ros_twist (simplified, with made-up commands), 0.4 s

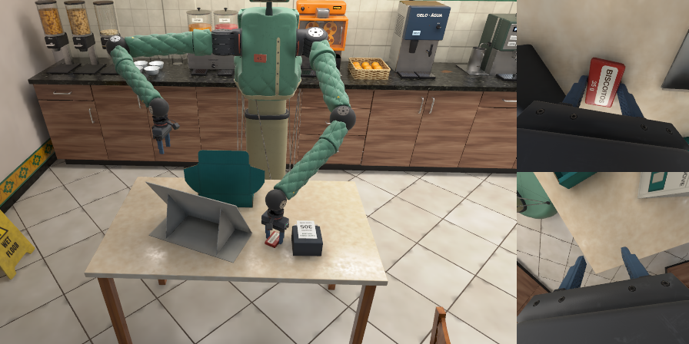R 545 -507 262, 0 0 -100, 98 -20 0, 65. L 905 21 15, 0 0 -100, -52 -85 0, 55. Base. Camera 2132 -44 1136, -84 -1 -54, -1 100 1

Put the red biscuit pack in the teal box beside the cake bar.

right_twist: {linear: {x: 0.000, y: 0.000, z: 0.000}, angular: {x: 0.00, y: 0.00, z: 0.00}}
right_gripper: {position: 0.065}
left_twist: {linear: {x: 0.000, y: -0.002, z: -0.002}, angular: {x: -0.01, y: 0.00, z: 0.00}}
left_gripper: {position: 0.048}
cmd_vel: {linear: {x: 0.000, y: 0.000}, angular: {z: 0.000}}
